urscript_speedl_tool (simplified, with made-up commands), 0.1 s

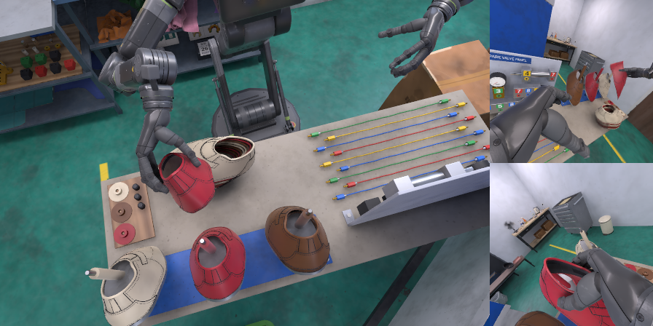R -148 569 211, 62 46 -64, -76 14 -63, 67, tips 15 6 125, 21 87 126, 4 90 126, -12 93 122, -27 91 108. L 361 614 568, -84 53 -9, -7 7 100, 96, tips 16 12 123, 21 -102 125, 3 -106 126, -13 -107 122, -27 -102 104. Base. Camera 993, -2 92 38, 100 2 0

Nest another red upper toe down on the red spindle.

right: speedl(in_tool([0.118, 0.049, 0.170, -0.80, 0.04, 0.08]), a=5)
right: rq_move(118)
right: set_thumb([0.000, 0.000, 0.000])
right: set_index([0.000, 0.000, 0.000])
right: set_middle([0.000, 0.000, 0.000])
right: set_ring([0.000, -0.010, -0.001])
right: set_little([0.001, -0.016, 0.000])
left: speedl(in_tool([-0.004, -0.004, -0.002, 0.00, 0.00, 0.00]), a=5)
left: rq_move(0)
left: set_thumb([0.000, 0.000, 0.000])
left: set_index([0.000, 0.000, 0.000])
left: set_middle([0.000, 0.000, 0.000])
left: set_ring([0.000, 0.000, 0.000])
left: set_little([0.000, 0.000, 0.000])
set_base([0.000, 0.000, 0.00])
